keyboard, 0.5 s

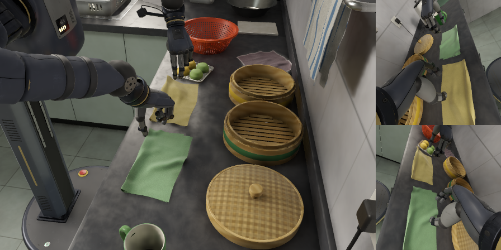R -87 520 642, 0 100 0, 59 0 81, 49, tips 15 15 124, 24 79 125, 6 78 125, -10 40 66, -22 39 59. L -39 521 931, 0 100 0, -23 0 97, 49, tips 15 -15 124, 24 -78 125, 6 -79 125, -10 -40 66, -21 -39 59. Base. Camera 648, 0 63 78, 100 0 0

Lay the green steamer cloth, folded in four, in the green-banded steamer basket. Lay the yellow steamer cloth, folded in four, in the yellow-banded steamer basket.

R> d5 f27 s4 q8 x1 L> d2 f27 s1 e9 x1
